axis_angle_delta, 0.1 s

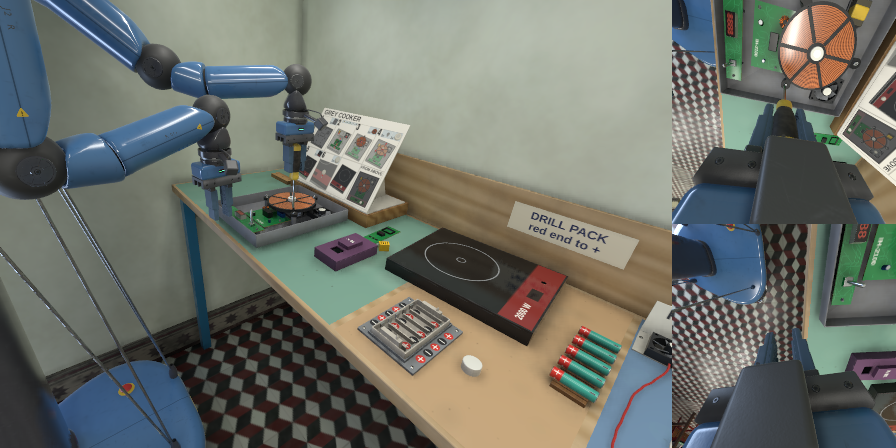R 350 -138 972, 0 0 -100, 99 15 0, 24. L 585 -99 1042, -1 1 -100, 100 4 -1, 30. Base. Camera 80 -839 1295, 61 67 -43, 76 -65 7

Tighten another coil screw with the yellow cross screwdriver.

right position: 0.0 0.0 0.0
left position: 0.0 0.0 -0.4; rotation: -0.03 -0.03 1.00 10.6; gripper: 0.0
base: 0.0 0.0 0.0
